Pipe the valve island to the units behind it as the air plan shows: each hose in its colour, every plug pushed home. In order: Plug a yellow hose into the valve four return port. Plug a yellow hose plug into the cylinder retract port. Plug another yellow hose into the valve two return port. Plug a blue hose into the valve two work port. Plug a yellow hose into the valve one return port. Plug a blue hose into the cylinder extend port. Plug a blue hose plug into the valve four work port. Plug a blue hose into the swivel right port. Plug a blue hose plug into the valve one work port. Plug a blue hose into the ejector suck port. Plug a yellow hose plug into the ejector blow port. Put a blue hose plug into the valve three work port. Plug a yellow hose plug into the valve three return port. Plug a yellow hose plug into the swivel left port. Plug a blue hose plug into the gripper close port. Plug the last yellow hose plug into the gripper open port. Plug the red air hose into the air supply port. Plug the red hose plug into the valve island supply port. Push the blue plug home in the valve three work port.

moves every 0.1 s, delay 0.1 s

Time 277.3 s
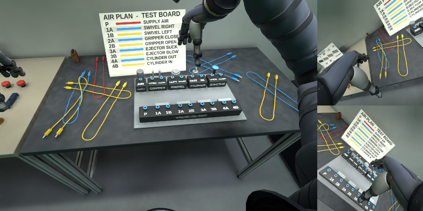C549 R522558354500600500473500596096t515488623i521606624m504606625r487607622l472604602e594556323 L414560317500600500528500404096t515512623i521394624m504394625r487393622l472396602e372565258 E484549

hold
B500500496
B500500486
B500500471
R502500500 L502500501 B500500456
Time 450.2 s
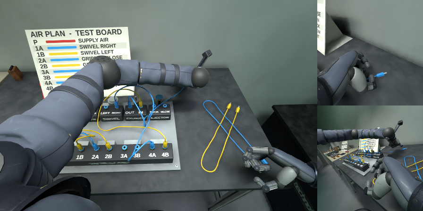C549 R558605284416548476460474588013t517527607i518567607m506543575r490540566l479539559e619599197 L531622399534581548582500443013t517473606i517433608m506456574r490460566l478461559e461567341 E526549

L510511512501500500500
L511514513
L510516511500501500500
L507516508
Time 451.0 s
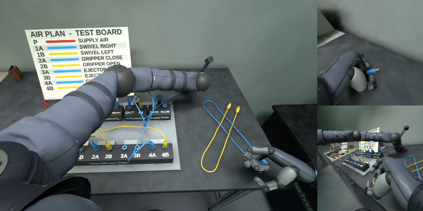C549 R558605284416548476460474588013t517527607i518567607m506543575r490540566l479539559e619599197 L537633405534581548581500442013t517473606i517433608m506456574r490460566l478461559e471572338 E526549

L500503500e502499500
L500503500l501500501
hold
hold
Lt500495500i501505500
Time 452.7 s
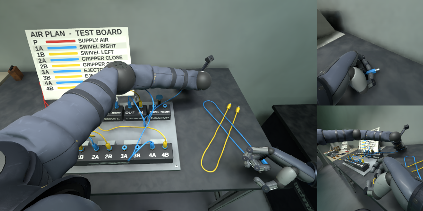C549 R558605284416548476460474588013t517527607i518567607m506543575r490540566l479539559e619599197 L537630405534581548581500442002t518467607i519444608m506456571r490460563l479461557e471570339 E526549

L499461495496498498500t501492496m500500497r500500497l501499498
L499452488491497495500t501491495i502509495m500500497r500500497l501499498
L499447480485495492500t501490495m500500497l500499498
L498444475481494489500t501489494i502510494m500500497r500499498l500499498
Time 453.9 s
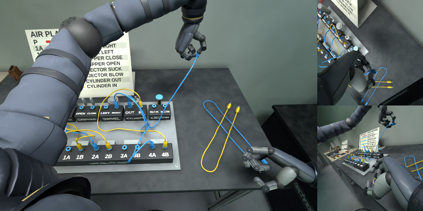C549 R558605284416548476460474588013t517527607i518567607m506543575r490540566l479539559e619599197 L534573373567574498574433497002t517466607i519444609m507455565r490458558l478459552e453543343 E526549

L483481470474487486500
L481482473474486486500t503483490i503516489m500500499
L478483476474486487500
L475486478474485487500t503482489i503517488r500499499
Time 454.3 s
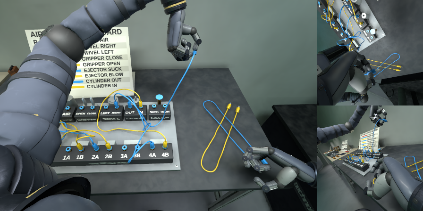C549 R558605284416548476460474588013t517527607i518567607m506543575r490540566l479539559e619599197 L527563361582556489556426537002t517466607i519444609m507455565r490458558l478459552e441547342 E526549

L472488479474484487500
L468490481475483487500t503481488i503518487m500500499l500500499
L464491482476483487500
L459493482476482488500
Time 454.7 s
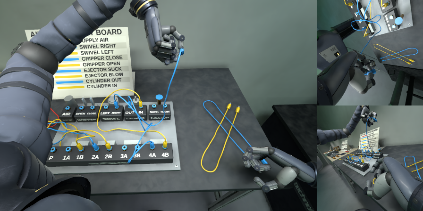C549 R558605284416548476460474588013t517527607i518567607m506543575r490540566l479539559e619599197 L515557352593536494529437572001t517466607i519444609m507455564r490458557l478459552e422555337 E526549

L454495483476481488500
L448497482477481489500
L444500481478481490500t503480488m500500499r499499499
L441503479480481492500
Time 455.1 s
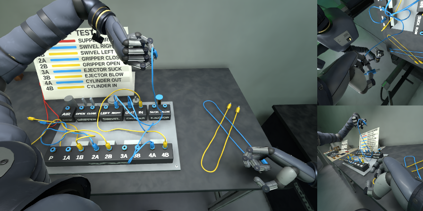C549 R558605284416548476460474588013t517527607i518567607m506543575r490540566l479539559e619599197 L495555345597521511497463593001t517466607i519444609m507455564r490457557l478459551e394559320 E526549

L441506478482482494500
L442509476485483496500
L443511475488485497500e482454422
L445514474490486499500e492466428
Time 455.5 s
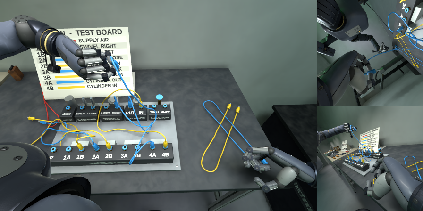C549 R558605284416548476460474588013t517527607i518567607m506543575r490540566l479539559e619599197 L469558336593518533469488594001t517466607i519444609m507455563r490457556l478459551e374540285 E526549

L447518472491488501500
L449523470492490503500
L453527469492492505500
L458533468493494507500
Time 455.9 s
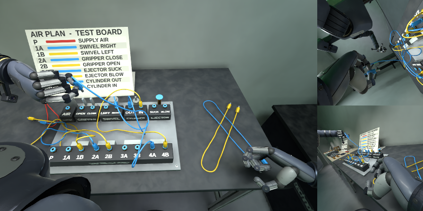C549 R558605284416548476460474588013t517527607i518567607m506543575r490540566l479539559e619599197 L447566324585524546452498588001t517466607i519444609m507455563r490457556l478459551e373527257 E526549

L463539468494496508500
L469546471495497508500
L475550476496498507500
L484551484497500505500
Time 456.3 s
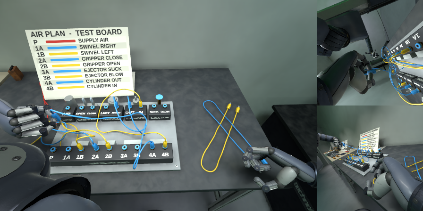C549 R558605284416548476460474588013t517527607i518567607m506543575r490540566l479539559e619599198 L432584312579536550446500584001t517466607i519444609m507455563r490457556l478459551e376522245 E526549

L492548492498501504500
L497542497
L499534499t504480488i503518486e493515515
L500524499e495513510
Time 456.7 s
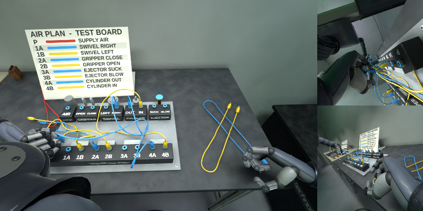C549 R558605284416548476460474588013t517527607i518567607m506543575r490540566l479539559e619599197 L428603308577540549446500584001t517466607i519444609m507455563r490457556l478459551e374526250 E526549

L500515500
L500508500t504482489i503517488
Lt503486492i502513491m500499499r500500499l500499499
Lt502490495i501509494
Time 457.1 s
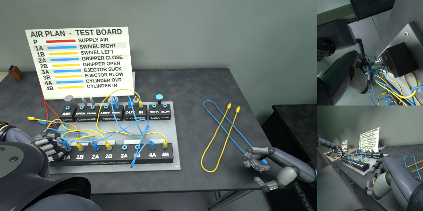C549 R558605284416548476460474588013t517527607i518567607m506543575r490540566l479539559e619599197 L428609308577540549447500585002t518467607i519445609m507455563r490457556l478459551e372530253 E526549

hold
hold
L497501499504500500500
L495502498507500500500
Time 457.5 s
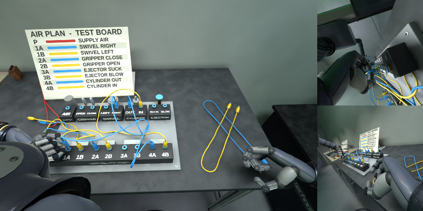C549 R558605284416548476460474588013t517527607i518567607m506543575r490540566l479539559e619599197 L428609308577540549447499585002t519467608i518445608m507454562r490457555l478458550e372530253 E526549

L496503499505500500500
L499504499
L500505500
L500506500500500501500
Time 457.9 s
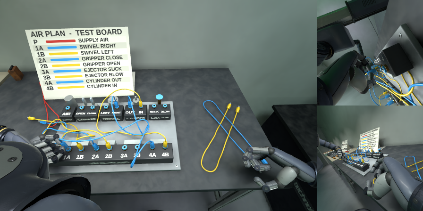C549 R558605284416548476460474588013t517527607i518567607m506543575r490540566l479539559e619599197 L427611308577537552447494584002t519467608i519445608m507454562r490457555l478458550e372531252 E526549

L500505500498499503500
L500504500496499506500
L500505500495500508500t501487493i502511493m500500501
L500506501496500507500t502486492i503512492
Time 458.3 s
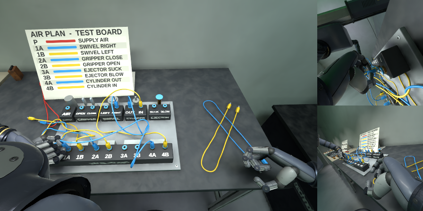C549 R558605284416548476460474588013t517527607i518567607m506543575r490540566l479539559e619599198 L427613308574543551446494584002t519467608i519445608m507454562r490457555l478458550e372530253 E526549

L500507501496499506500t502484491i502514491
L499508502497499506500t503482489i500516489
L499508501t504480487
L499507501499500501500t505479486i504517489
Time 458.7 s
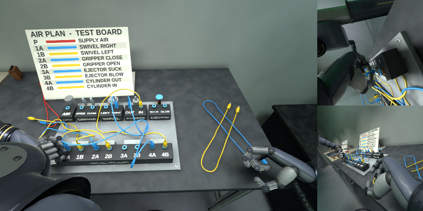C549 R558605284416548476460474588013t517527607i518567607m506543575r490540566l479539559e619599198 L427615308570552549446493584002t517467608i519445607m507454563r490457555l478458550e372528255 E526549

L499506502
L499505502i503516490
hold
hold
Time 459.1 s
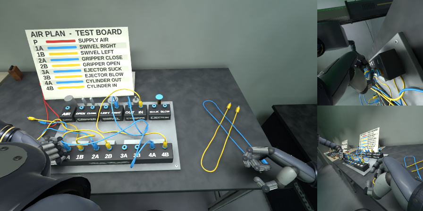C549 R558605284416548476460474588013t517527607i518567607m506543575r490540566l479539559e619599198 L426616308570552548447494584002t517467608i519445606m507454563r490457555l478458550e372528256 E526549

hold
L499501501
L499499501t505478485i503515492
L499497501
hold
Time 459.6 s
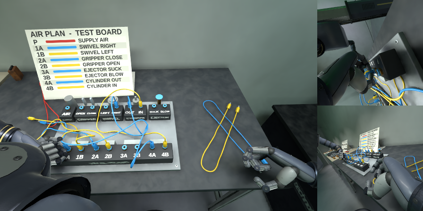C549 R558605284416548476460474588013t517527607i518567607m506543575r490540566l479539559e619599197 L427616308570552548447494584002t517467608i519446607m507454563r490457555l478458550e372528256 E526549

L500497501
hold
hold
hold
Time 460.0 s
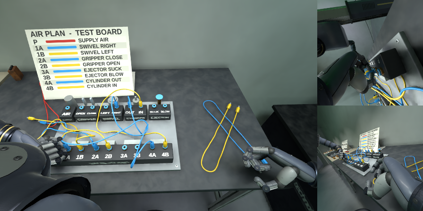C549 R558605284416548476460474588013t517527607i518567607m506543575r490540566l479539559e619599197 L427615308570552548447494584002t519467609i519445607m507454563r490457555l478458550e373527256 E526549

L500500500
hold
hold
hold
